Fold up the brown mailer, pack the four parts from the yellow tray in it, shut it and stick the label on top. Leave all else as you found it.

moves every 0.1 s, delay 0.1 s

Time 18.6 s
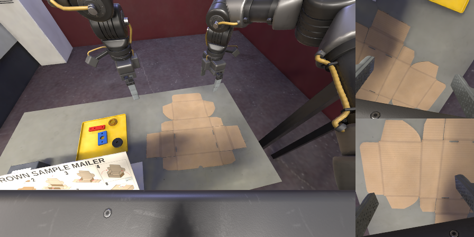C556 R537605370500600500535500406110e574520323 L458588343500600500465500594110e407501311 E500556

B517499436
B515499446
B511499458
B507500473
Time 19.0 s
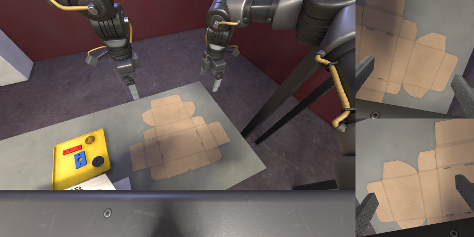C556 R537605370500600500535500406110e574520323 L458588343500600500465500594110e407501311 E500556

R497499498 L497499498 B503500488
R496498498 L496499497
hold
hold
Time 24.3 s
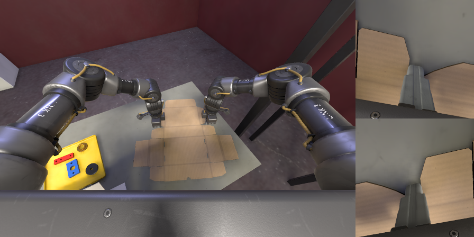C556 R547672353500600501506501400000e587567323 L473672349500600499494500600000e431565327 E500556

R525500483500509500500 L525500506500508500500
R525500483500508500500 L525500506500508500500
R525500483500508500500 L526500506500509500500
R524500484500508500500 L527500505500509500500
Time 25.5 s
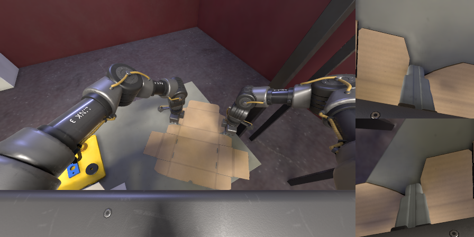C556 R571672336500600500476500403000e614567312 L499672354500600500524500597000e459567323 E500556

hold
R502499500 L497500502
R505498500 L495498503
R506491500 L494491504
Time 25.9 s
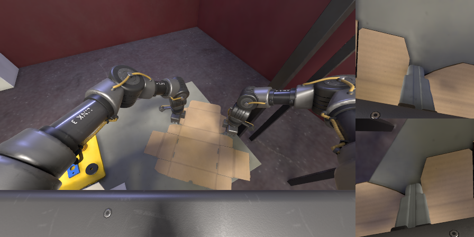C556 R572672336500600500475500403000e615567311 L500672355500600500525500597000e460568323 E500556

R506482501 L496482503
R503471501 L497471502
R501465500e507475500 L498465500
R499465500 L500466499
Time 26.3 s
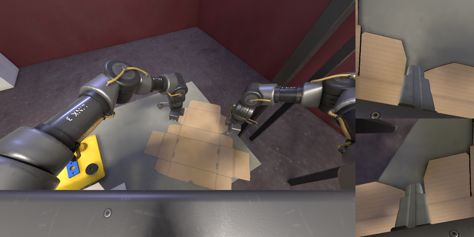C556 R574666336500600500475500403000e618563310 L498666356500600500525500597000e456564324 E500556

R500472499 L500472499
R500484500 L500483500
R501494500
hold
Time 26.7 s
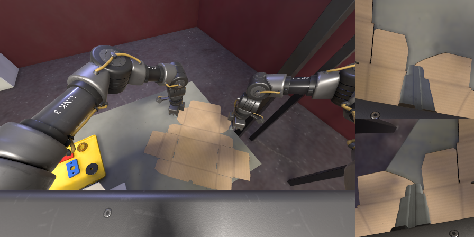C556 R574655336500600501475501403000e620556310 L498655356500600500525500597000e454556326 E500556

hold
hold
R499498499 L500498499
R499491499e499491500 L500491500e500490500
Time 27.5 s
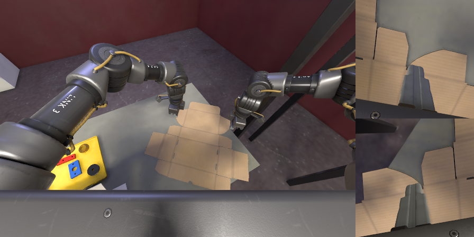C556 R574654336500600500475500403000e620555310 L498654356500600500525500597000e453555326 E500556

R500478500e500478500 L499477500e499478500
R500482500e499479501 L500482500e501481499
R500487500e498484501 L500487501e502485499
R500495500 Le502493499
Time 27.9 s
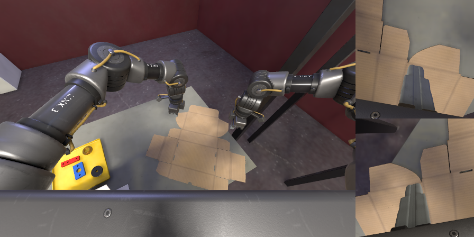C556 R574654336500600500475500403000e620555310 L498654356500600500525500597000e453555326 E500556

L500499499
hold
hold
hold
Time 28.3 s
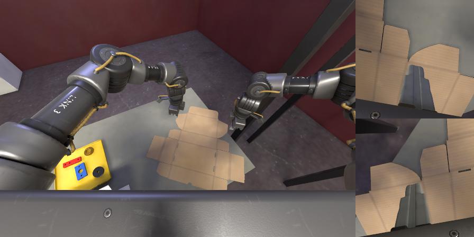C556 R574655336500600500475500403000e620556310 L498655356500600500525500597000e454556326 E500556

B500500502
B499500513
B499500530
R498499500 L498500500 B498500547
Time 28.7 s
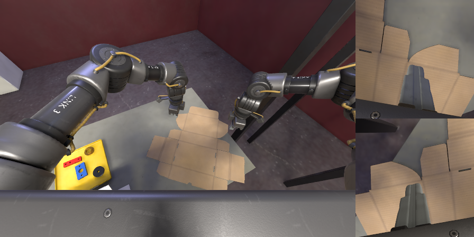C556 R574655336500600500475500403000e619556310 L498655356500600500525500597000e453555326 E500556

R496499501 L496500501 B498500553
B498500548
B499500533
B500500514
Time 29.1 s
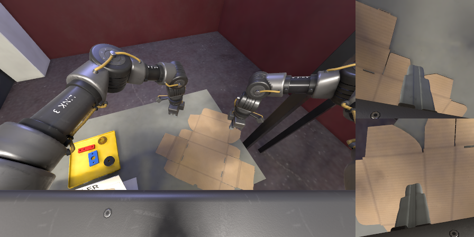C556 R574655336500600500475500403000e620556310 L498655356500600500525500597000e454555326 E500556

R505501498 L505499499
L504500499
hold
R498499500
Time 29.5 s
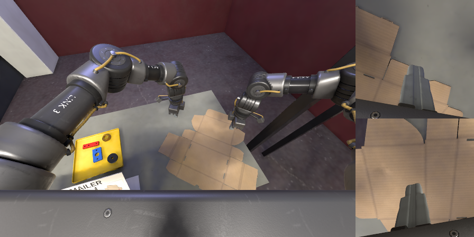C556 R574655336500600500475500403000e619556310 L498655356500600500525500597000e453555326 E500556

hold
hold
hold
hold
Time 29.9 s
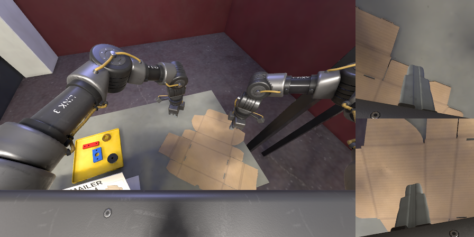C556 R574655336500600500475500403000e620556310 L498655356500600500525500597000e454555326 E500556

hold
L502502500500503499500
L505504499501507498500
L511506498502511497500e500507499
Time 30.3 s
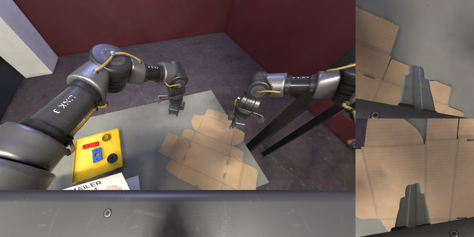C556 R574655336500600500475500403000e620556310 L498655356500600500526500597000e454556326 E500556

L516508497503515496500e499511499
L521511497504519495500e501513498
L524512496505522494500e501515498
L528512496506526493500e498518496
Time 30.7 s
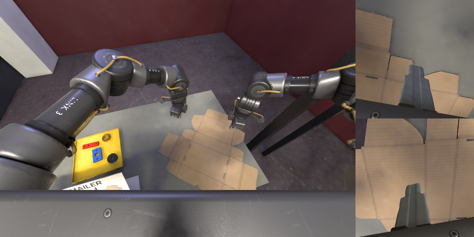C556 R574655336500600500475500403000e620556310 L504658355505600503543495590000e454559326 E500556

L530513495508528492500e498520497
L533513495510530492500e498521496
L535512494512531492500e498524495
L537511495514532492500e499525494
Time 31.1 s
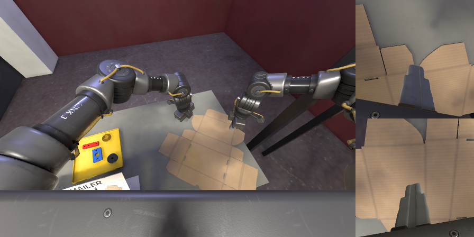C556 R574655336500600500475500403000e620556310 L515663353517598509571482568000e454566324 E500556

L537509495516532493500e499525493
L536507496518532494500e500525493
L534505496519530496500e499527491
L532504497520529497500e499528490
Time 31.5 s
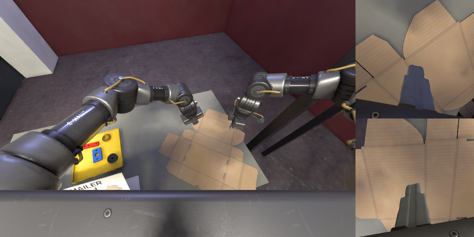C556 R574655336500600500475500403000e620556310 L530667351531593518590465527000e454576322 E500556

L529503498521527498500e500527490
L525502499522525500500e498526489
L521500500521522502500e497526488
L517500501520520504500e499525488
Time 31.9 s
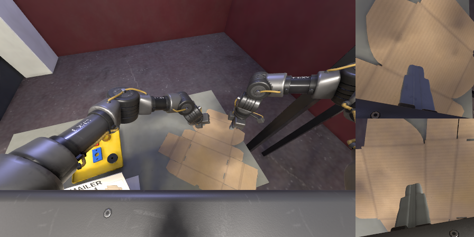C556 R574655336500600500475500403000e620556310 L541668351542586529591462483000e455586318 E500556

L513500502519517505500e499523488
L510500502518515506500e498521488
L506500502516513507500e498519489
L504501502514512507500e499517490
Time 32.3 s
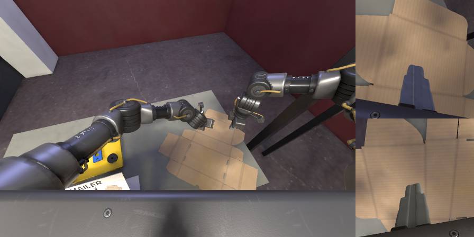C556 R574655336500600500475500403000e620556310 L546668351544581539585476454000e454595313 E500556

L502501501512510507500e499514491
L501501501510508506500e499513491
L500500501508506505500e499510493
L499501501506504505500e499508494
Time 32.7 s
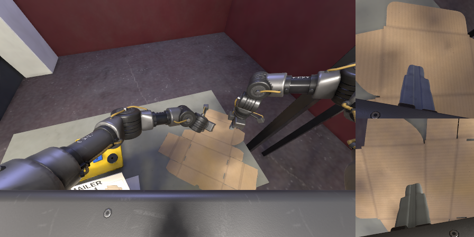C556 R574655336500600500475500403000e620556310 L548669352543578546579492440000e454600310 E500556

L499500500504503503500
L499501500502501502500
hold
L500500500
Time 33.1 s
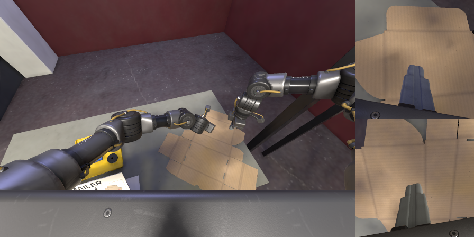C556 R574655336500600500475500403000e620556310 L547669352541577549577500436000e454602308 E500556

hold
hold
R504505511500502500540
R509511523499504500540
R514517536499505500540
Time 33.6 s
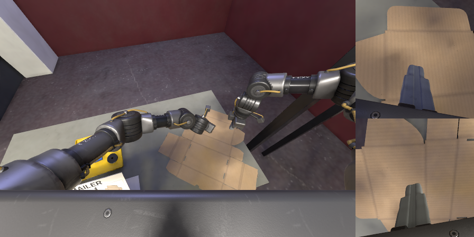C556 R574656337500600500475500403000e620556311 L547669352541577549577500436000e454602309 E500556

R516520542499506501540
R517521545499507501540
R517521545499508501540
R516519542499507500540
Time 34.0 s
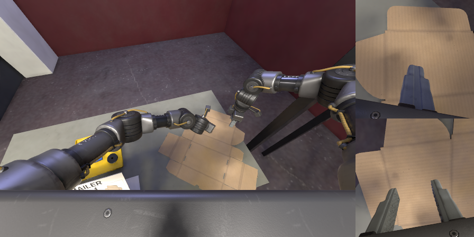C556 R580663352499600498467498406054e614561313 L547669352541577549577500436000e454602308 E500556

R514517538499506500540
R511514531500504500527
R509510523500503500500
R505506512
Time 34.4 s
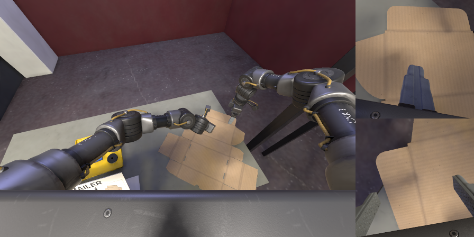C556 R586670367498600496459496409110e601567319 L547669352541577549577500436000e454602308 E500556

R502502505
hold
hold
hold
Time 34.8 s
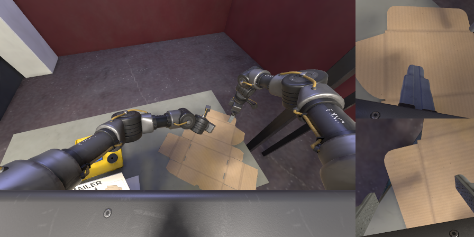C556 R587671370498600496458496409110e596570320 L547669352541577549577500436000e454602308 E500556

L500515500500501500540
R500502500 L500530500500501500540
R499515500 L499538499501500500540
R499529500500501499500 L499534499501500500540
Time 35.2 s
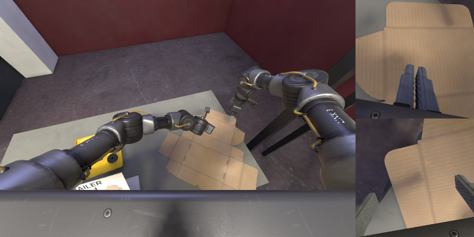C556 R587671370498600496458496409110e596570320 L547674352541577549576500435012e456604307 E500556

R499537500 L499525499501500500540
R499534501 L500516500500500500540
R499525500e479521497 L500509500500500500535
R499516500e487512497 L499507500
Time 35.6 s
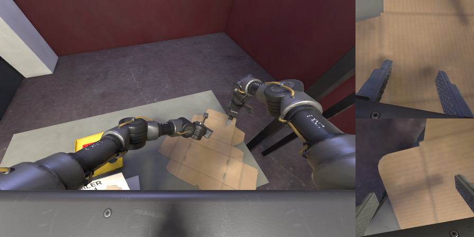C556 R587683370499600496457496410110e586580319 L547685352541576549576500436070e459607303 E500556

R501509500e493507498 L500507499
R500507500e493507498 L500508499
R499504497e502503497 L500509500
R497502495e511497499 L499511500
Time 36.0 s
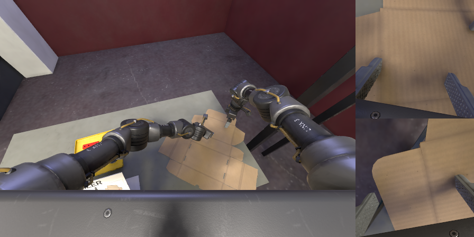C556 R587688370499600496457496410110e582585319 L547687352542576550576500436090e461608303 E500556

R498501494e516495498 L499512500
R498501496
R498499496
R497496496
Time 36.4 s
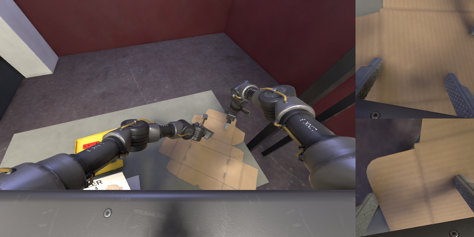C556 R586688369499600498457498410110e586584319 L548687352542575550576500435090e461608303 E500556

R497491495
R496488495
R496486494497499502500
R496487495
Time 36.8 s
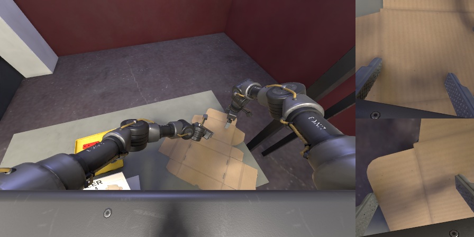C556 R586685368500600498457498410110e591580319 L548687352543575550576500435090e461608303 E500556

R499497501
R502509507499500501500
R505516512
R503518508500500500500
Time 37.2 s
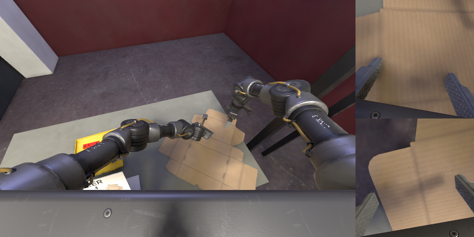C556 R586683369498600496457496410110e591579320 L548687353543575550576500435090e461608303 E500556

R501513502
R499505495
R498497495
R498491495
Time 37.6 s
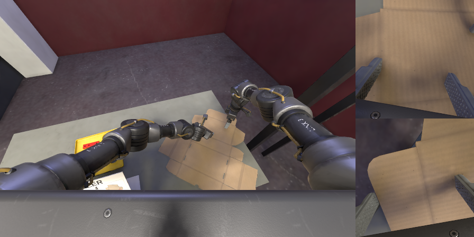C556 R586687369499600496457496410110e586584319 L548687353543575550576500435090e461608303 E500556

R497488494498500501500
R496484492
R494483490497500501500 L499512501
R493483488
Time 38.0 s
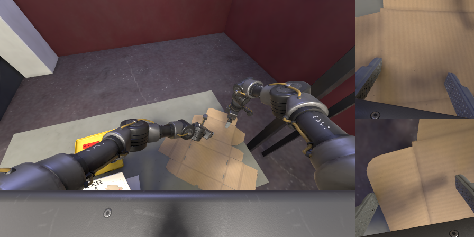C556 R586682367499600497457497410110e593578319 L548687352543575550576500435090e461608303 E500556

R492485486497499502500
R492488484
R494493486
R494500486500500500500
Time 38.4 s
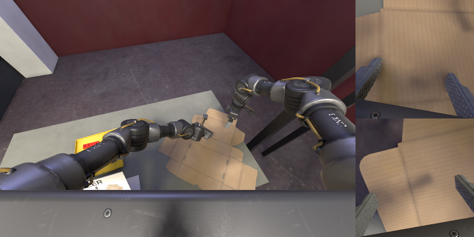C556 R583676363498600495457495410110e601573318 L548687353543575550576500435090e461608303 E500556

R493509486502500499500
R494514487504500498460
R495516490504500499460
R498514494503500499460
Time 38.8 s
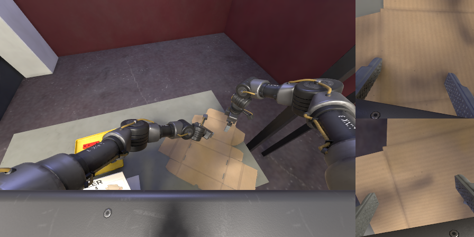C556 R580677357499600498458498409110e607574316 L548687353543575550576500435090e461608303 E500556

R502509503501500500460
R505505510500500500460
R507502516500500500460
R507502516500500500460
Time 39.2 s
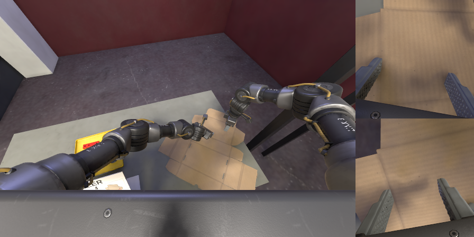C556 R580681356500600500457501410056e607576315 L548687353543575550576500435090e461608303 E500556

R508502517500500500460
R508502517500500500472
R508502518
R508502517
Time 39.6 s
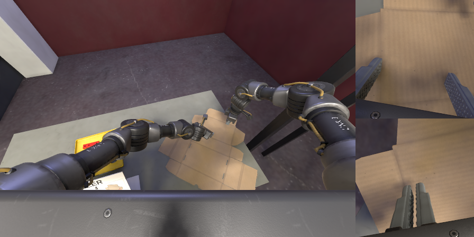C556 R583681362500600501457501410000e603576316 L548687353543575550576500435090e461608303 E500556

R505502512
hold
hold
hold
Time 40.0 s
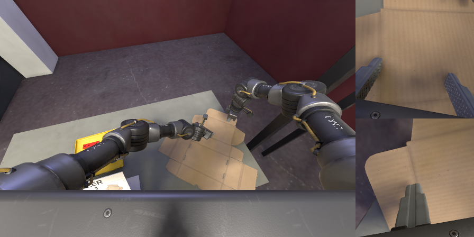C556 R585681366500600501457501410000e600577318 L548687353543575550576500435090e461608303 E500556

hold
hold
R501503503
R502504504
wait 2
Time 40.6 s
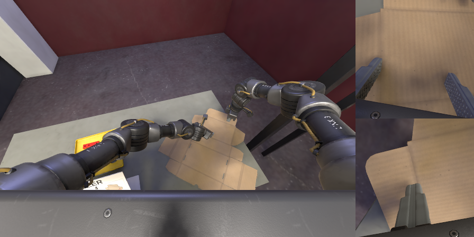C556 R585681366500600501457501410000e599577318 L548687353543575550576500435090e461608303 E500556

hold
R501502501499500500540
R501502501499500500540
R501502502499500500540
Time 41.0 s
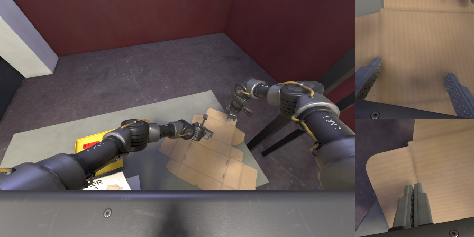C556 R585681366501600501457501410009e599577318 L548687353543575550576500435090e461608303 E500556

R501502502500500500540
R501502502500500500540
R501502502500500500540
R501502502500500500540
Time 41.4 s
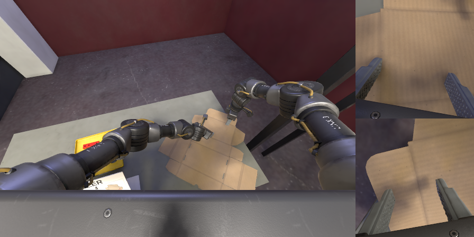C556 R585681366501600501457501410067e598577318 L548687353543575550576500435090e461608303 E500556

R500502501500500500536
hold
R501502502
hold
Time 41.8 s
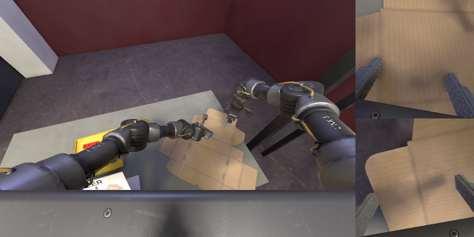C556 R585682366501600501457501410110e599577318 L548687353543575550576500435090e461608303 E500556

hold
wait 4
R502504503499500501500
R505508507498501501500
R507513509496501501500
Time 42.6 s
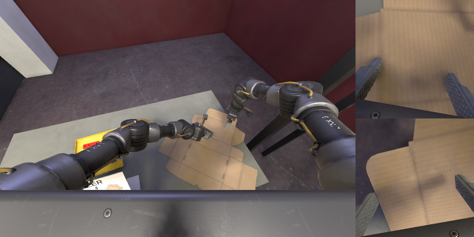C556 R585682367500600500457500410110e598578318 L548687353543575550576500435090e461608303 E500556

R507514510496501501500
R505512510498501501500
R503510507
R501509502
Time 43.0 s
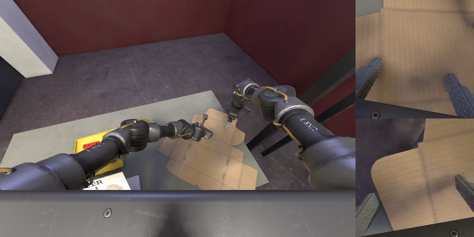C556 R588686370499600497456496410110e585584319 L548687352543575550576500435090e461608303 E500556

R500507497
R499504496
R499500497
R499498497499500501500
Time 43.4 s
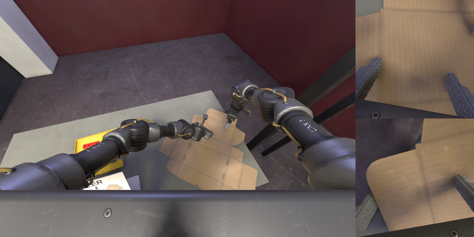C556 R587688368499600497456497410110e585585319 L548687353543575550576500435090e461608303 E500556

R498495497
R498492497
R497488495
R496485494498500501500
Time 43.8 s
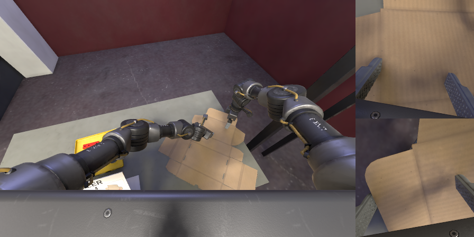C556 R586685367499600497456497410110e591582319 L548687352543575550576500435090e461608303 E500556

R495484492
R495487492
R497493495498499501500
hold
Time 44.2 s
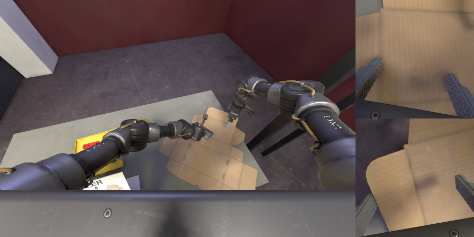C556 R585679364499600496456496411110e598577318 L548687352543575550576500435090e461608303 E500556

R499501500
hold
R499501499
R497497495
R495492490499500501500
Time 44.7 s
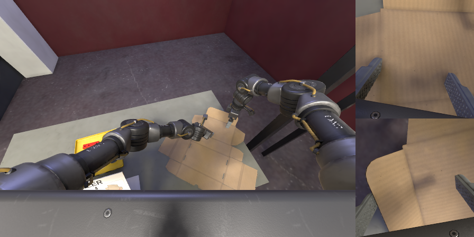C556 R585678364498600495456495410110e599576318 L548687352543575550576500435090e461608303 E500556

R492494486
R492500485500500501500
R491509483501500500500
R492515482502500499460
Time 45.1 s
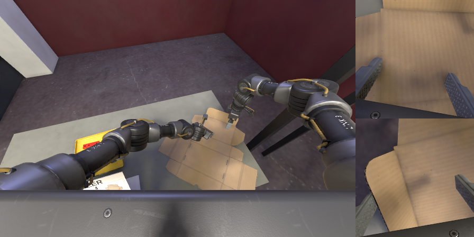C556 R583675360498600496456496410110e605574316 L548687353543575550576500435090e461608303 E500556

R493518485502500499460
R496516491502500499460
R499514498500499500460
R504509508499500500460
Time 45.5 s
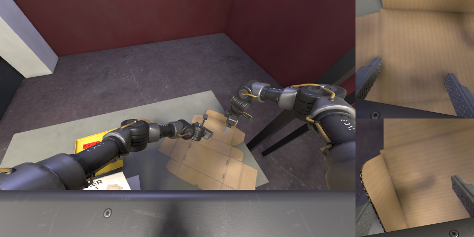C556 R580679355501600501456501410093e609577314 L548687353543575550576500435090e461608303 E500556

R506506512498500501460
R506505513498500501460
R507504513498500501460
R507504514499500501464
